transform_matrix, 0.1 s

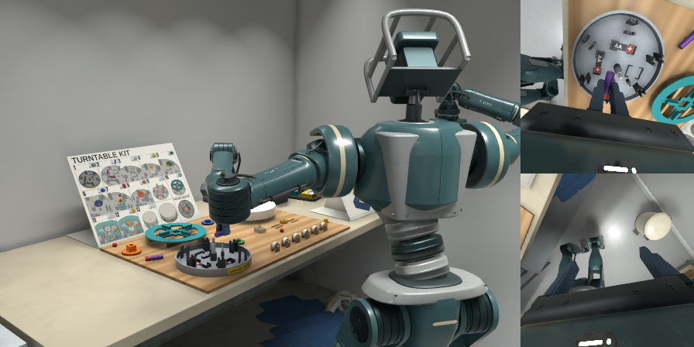R 306 -293 264, -1 0 -100, 0 -100 0, 110. L 196 455 106, 3 1 -100, 81 58 3, 12. Base. Camera -1096 687 531, 95 -25 -20, -25 -97 1
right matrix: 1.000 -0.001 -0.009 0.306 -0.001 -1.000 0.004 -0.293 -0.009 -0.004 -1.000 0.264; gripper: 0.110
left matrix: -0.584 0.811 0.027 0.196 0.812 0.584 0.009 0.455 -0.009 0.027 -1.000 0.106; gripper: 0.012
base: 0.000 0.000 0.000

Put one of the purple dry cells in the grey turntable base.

right matrix: 1.000 -0.001 -0.009 0.306 -0.001 -1.000 0.004 -0.293 -0.009 -0.004 -1.000 0.263
left matrix: -0.578 0.816 0.012 0.172 0.816 0.578 0.001 0.455 -0.006 0.010 -1.000 0.071; gripper: 0.000
